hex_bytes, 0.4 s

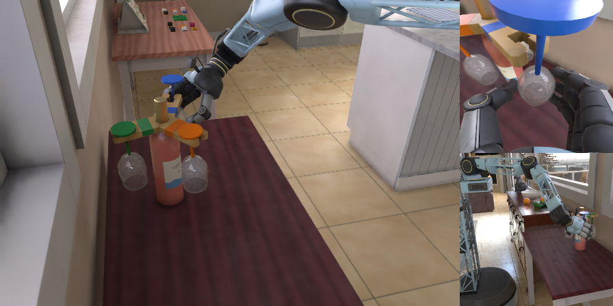R -147 521 986, -59 59 -55, -68 1 73, 67, tips 0 -46 176, 30 37 178, 0 44 178, -30 38 178. Camera 695, 0 54 84, 100 0 0

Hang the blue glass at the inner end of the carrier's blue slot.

7F26EA8D473D7F7886A84800800800800800800800800800800800800
